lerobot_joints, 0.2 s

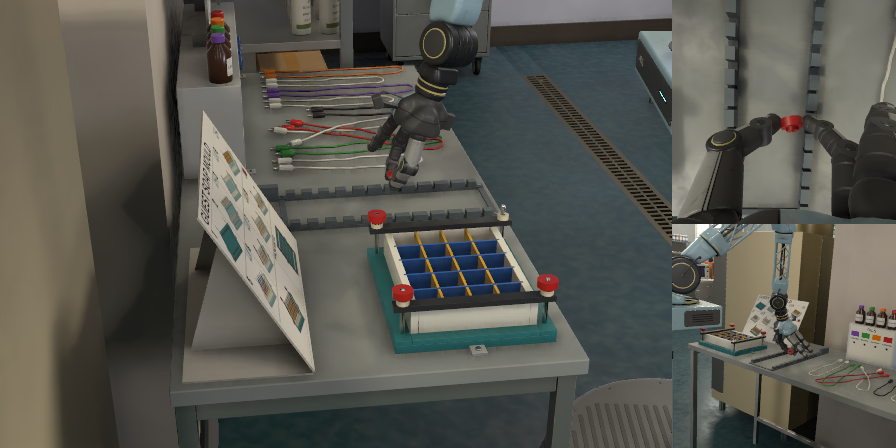R joints 18 44 20 130 38 -15 33, 631 10 938, 34 4 -94, 21 -98 3, 26, tips 0 -15 175, 30 116 164, 0 34 181, -30 126 156. Torso joints 661. Base. Camera 571 1829 1736, 9 -89 -44, -100 -9 -2
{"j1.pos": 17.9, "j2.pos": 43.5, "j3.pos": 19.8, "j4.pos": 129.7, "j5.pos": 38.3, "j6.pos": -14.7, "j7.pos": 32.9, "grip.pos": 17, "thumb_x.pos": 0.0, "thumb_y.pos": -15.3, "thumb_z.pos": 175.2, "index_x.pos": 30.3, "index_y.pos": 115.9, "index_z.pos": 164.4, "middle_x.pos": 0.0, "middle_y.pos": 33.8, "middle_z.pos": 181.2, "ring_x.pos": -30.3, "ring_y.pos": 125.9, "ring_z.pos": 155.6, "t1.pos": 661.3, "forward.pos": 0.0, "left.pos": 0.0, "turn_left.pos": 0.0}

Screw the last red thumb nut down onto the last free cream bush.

{"j1.pos": 25.8, "j2.pos": 46.6, "j3.pos": 27.7, "j4.pos": 132.8, "j5.pos": 29.1, "j6.pos": -24.1, "j7.pos": 37.8, "grip.pos": 8, "thumb_x.pos": 0.0, "thumb_y.pos": -5.0, "thumb_z.pos": 171.0, "index_x.pos": 30.3, "index_y.pos": 121.5, "index_z.pos": 159.4, "middle_x.pos": 0.0, "middle_y.pos": 19.3, "middle_z.pos": 178.0, "ring_x.pos": -30.3, "ring_y.pos": 126.0, "ring_z.pos": 155.5, "t1.pos": 661.5, "forward.pos": 0.1, "left.pos": 0.0, "turn_left.pos": 0.0}
